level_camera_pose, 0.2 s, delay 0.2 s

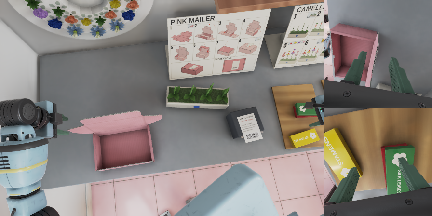R 642 934 230, 1 100 -1, -15 1 99, 70. L -336 764 151, 18 98 3, -15 0 99, 41. Base. Camera 1015, 0 96 27, 100 0 0
R661733307501600499485501599070 L416691288518598503485500599041 B500500500

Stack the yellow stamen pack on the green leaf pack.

R660728290502600499472502596070
